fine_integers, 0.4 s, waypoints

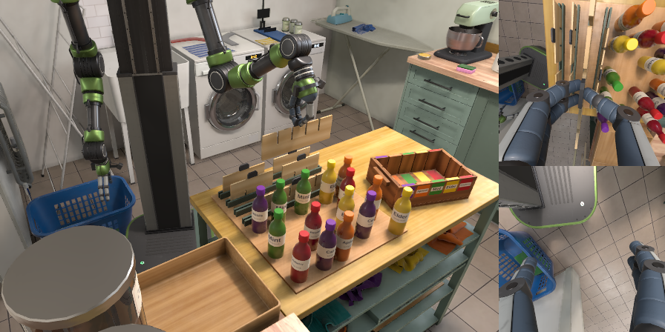R 99 -227 695, 9 0 -100, 100 -1 9, 126, tips 0 -75 146, 12 74 147, -12 74 147. L 462 511 1165, -8 -3 -100, 91 39 -8, 0, tips 0 8 144, 12 -7 146, -12 -8 146. Base. Camera 1524 161 1731, -82 14 -56, 16 99 1
9942,-22664,69516,21863,21638,998,12610,0,-7486,14558,1152,7369,14671,-1152,7369,14671,46232,51131,116480,-16996,-25844,1099,0,0,836,14422,1152,-743,14633,-1151,-756,14619,0,0,0

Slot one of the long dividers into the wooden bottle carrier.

9974,-22466,69516,21847,21595,1035,12610,0,-7483,14560,1151,7360,14675,-1152,7360,14675,46298,51526,116280,-16868,-25914,1063,0,0,-1334,13240,1152,1048,13739,-1151,1036,13727,-2321,7961,-16
